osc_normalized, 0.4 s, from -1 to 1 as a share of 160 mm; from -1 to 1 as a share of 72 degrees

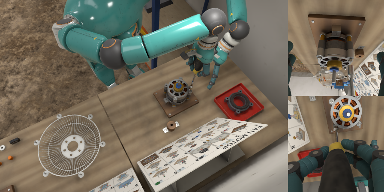R 547 29 262, 0 1 -100, -94 35 0, 15, tips 0 -17 145, 12 15 146, -12 16 146. L 527 108 134, -13 -56 -82, 97 -24 1, 126, tips 0 75 146, 12 -74 147, -12 -74 147. Base. Camera 762 -419 930, -36 30 -88, 68 73 -3

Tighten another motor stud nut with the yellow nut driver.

[0.003, 0.010, -0.045, 0.000, 0.000, 0.028, 0.99, 0.000, 0.000, 0.000, 0.000, 0.000, 0.000, 0.000, 0.000, 0.000, 0.000, 0.000, 0.000, 0.000, 0.000, 0.000, -1.00, 0.000, 0.000, 0.000, 0.000, 0.000, 0.000, 0.000, 0.000, 0.000, 0.000, 0.000, 0.000]
